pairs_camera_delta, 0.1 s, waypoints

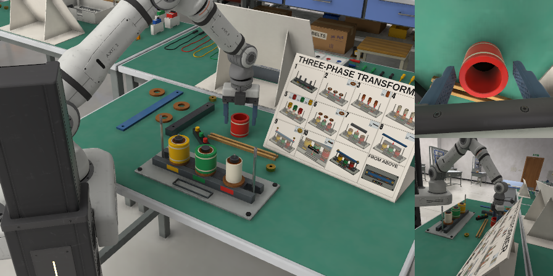R 104 -57 1561, 1 85 53, 99 7 -12, 77. Base. Camera 1620, 0 -85 -52

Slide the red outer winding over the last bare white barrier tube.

position x=+0 y=+0 z=+0 rotation rx=-0.2 ry=+0.4 rz=+0.5 grip=-29 | base forward=+0 left=+0 turn_left=+0.0
